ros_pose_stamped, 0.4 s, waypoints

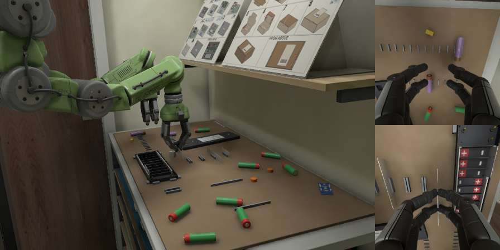R 482 21 922, 1 0 -100, -100 1 -1, 0, tips 18 -5 146, 18 7 146, -18 7 146, -18 -5 145. L 464 345 945, 0 0 -100, 0 100 0, 40, tips 18 28 147, 18 -27 147, -18 -27 147, -18 28 147. Base. Camera 183 -1042 1279, 29 92 -25, 95 -32 -5
right_pose: {position: {x: 0.4815, y: 0.0212, z: 0.9224}, orientation: {x: -0.705, y: 0.709, z: -0.001, w: 0.004}}
right_gripper: {position: 0.0000}
right_thumb: {thumb_x: 0.0184, thumb_y: -0.0049, thumb_z: 0.1463}
right_index: {index_x: 0.0184, index_y: 0.0069, index_z: 0.1464}
right_middle: {middle_x: -0.0184, middle_y: 0.0066, middle_z: 0.1457}
right_ring: {ring_x: -0.0184, ring_y: -0.0055, ring_z: 0.1455}
left_pose: {position: {x: 0.4638, y: 0.3446, z: 0.9452}, orientation: {x: 0.001, y: 1.000, z: 0.001, w: 0.000}}
left_gripper: {position: 0.0396}
left_thumb: {thumb_x: 0.0184, thumb_y: 0.0281, thumb_z: 0.1468}
left_index: {index_x: 0.0184, index_y: -0.0274, index_z: 0.1467}
left_middle: {middle_x: -0.0184, middle_y: -0.0274, middle_z: 0.1467}
left_ring: {ring_x: -0.0184, ring_y: 0.0280, ring_z: 0.1465}
base: {forward: 0.0000, left: 0.0000, turn_left: 0.000}

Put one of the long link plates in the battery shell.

right_pose: {position: {x: 0.3943, y: 0.0482, z: 0.9180}, orientation: {x: -0.705, y: 0.710, z: 0.002, w: -0.001}}
right_thumb: {thumb_x: 0.0184, thumb_y: 0.0085, thumb_z: 0.1392}
right_index: {index_x: 0.0184, index_y: -0.0139, index_z: 0.1356}
right_middle: {middle_x: -0.0184, middle_y: -0.0116, middle_z: 0.1363}
right_ring: {ring_x: -0.0184, ring_y: 0.0107, ring_z: 0.1366}
left_pose: {position: {x: 0.4640, y: 0.3447, z: 0.9451}, orientation: {x: 0.001, y: 1.000, z: 0.001, w: 0.001}}
left_gripper: {position: 0.0404}
left_thumb: {thumb_x: 0.0184, thumb_y: 0.0283, thumb_z: 0.1468}
left_index: {index_x: 0.0184, index_y: -0.0284, index_z: 0.1466}
left_middle: {middle_x: -0.0184, middle_y: -0.0284, middle_z: 0.1466}
left_ring: {ring_x: -0.0184, ring_y: 0.0284, ring_z: 0.1466}
base: {forward: -0.0002, left: 0.0000, turn_left: 0.000}
